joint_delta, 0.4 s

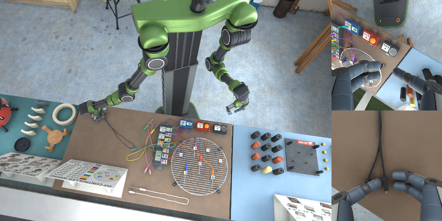R joints 98 25 45 -21 -101 -34, -17 -671 850, 3 -5 -100, 47 -88 6, 21, tips 0 -19 128, 12 19 131, -12 20 130. L joints 1 -21 140 -23 -107 -102, 335 225 1083, 12 -30 -95, 10 95 -29, 22, tips 0 20 130, 12 -19 131, -12 -19 130. Torso joints 805. Base. Camera 749 -367 2389, -39 12 -91, 30 96 0

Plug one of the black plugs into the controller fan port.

R500506476504520506488t500505502i500492500m500492500 L497502501499496502501t500500500i500500500m500499500 B500500500
